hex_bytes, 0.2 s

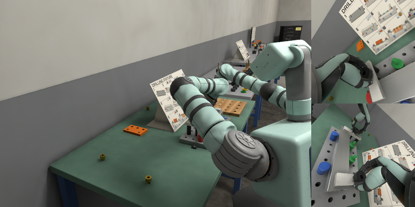R 307 470 1239, 1 100 0, -93 1 -38, 30, tips 13 17 105, 21 60 106, 5 61 106. L 186 470 1032, 0 100 0, 96 0 -30, 30, tips 13 -18 105, 21 -61 106, 5 -61 106. Base. Camera 589, -1 34 94, 100 4 0

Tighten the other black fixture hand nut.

8027FB7F77FA807901D468168ED7C57F678D7EA80178F7DF8038088077FE7FE922D5F80D7167C48038767EB80086E7E0800800800
